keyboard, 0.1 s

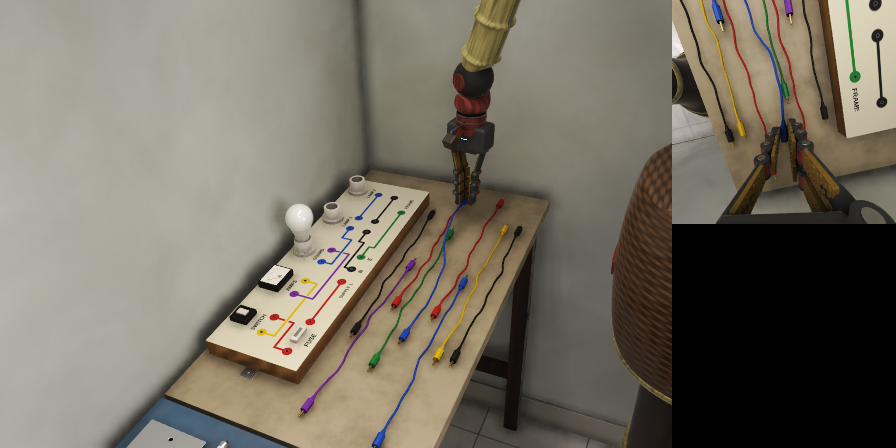R 227 799 1289, -3 100 -2, -78 -1 63, 12. Base. Camera 878, -5 55 83, 100 9 0

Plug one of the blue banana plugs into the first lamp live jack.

> a12 r6 s6 k3 e5 j3 x12
